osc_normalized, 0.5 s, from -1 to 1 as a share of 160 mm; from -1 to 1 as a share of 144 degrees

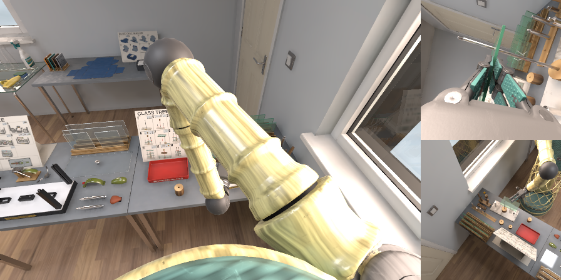R 611 -317 252, 81 -58 2, 2 -1 -100, 6. Base. Head -23 45. Camera 126 -32 893, 65 -27 -71, -38 -92 0

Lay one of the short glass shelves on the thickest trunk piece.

[0.004, 0.000, -0.679, 0.000, 0.000, 0.000, 1.00, 0.000, 0.000, 0.000, 0.000, 0.000]
